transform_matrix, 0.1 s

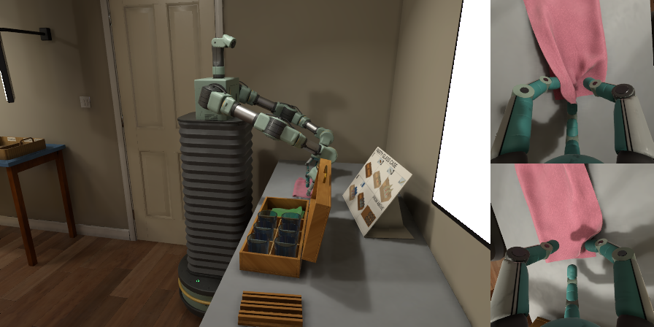R 546 -158 39, -30 37 -88, 59 -66 -47, 47, tips 0 -32 146, 27 16 147, -27 16 147. L 545 80 38, -29 -41 -87, -84 -32 44, 40, tips 0 28 147, 24 -14 147, -24 -14 146. Base. Camera 572 -1774 670, -21 93 -29, 98 22 -1
right matrix: 0.751 0.588 -0.301 0.546 0.660 -0.656 0.365 -0.158 0.018 -0.473 -0.881 0.039; gripper: 0.047; thumb: 0.000 -0.032 0.146; index: 0.027 0.016 0.147; middle: -0.027 0.016 0.147
left matrix: 0.458 -0.840 -0.292 0.545 -0.854 -0.324 -0.408 0.080 0.248 0.436 -0.865 0.038; gripper: 0.040; thumb: 0.000 0.028 0.147; index: 0.024 -0.014 0.147; middle: -0.024 -0.014 0.146
base: 0.000 0.000 0.000

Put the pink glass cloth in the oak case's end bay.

right matrix: 0.756 0.582 -0.298 0.550 0.654 -0.663 0.364 -0.158 0.014 -0.470 -0.882 0.056; gripper: 0.049; index: 0.028 0.016 0.147; middle: -0.029 0.016 0.147
left matrix: 0.464 -0.839 -0.285 0.549 -0.851 -0.333 -0.406 0.082 0.246 0.431 -0.868 0.057; middle: -0.025 -0.014 0.146
base: 0.000 0.000 0.001
